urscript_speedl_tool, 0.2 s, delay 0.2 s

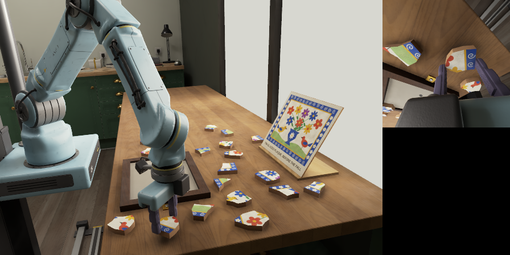R -63 361 527, 0 100 0, -51 0 -86, 50. Base. Camera 397, -2 30 95, 100 5 0

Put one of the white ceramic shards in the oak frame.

speedl(in_tool([-0.068, -0.200, -0.028, -0.01, 0.04, -1.67]), a=5)
rq_move(110)
set_base([0.000, 0.000, 0.00])
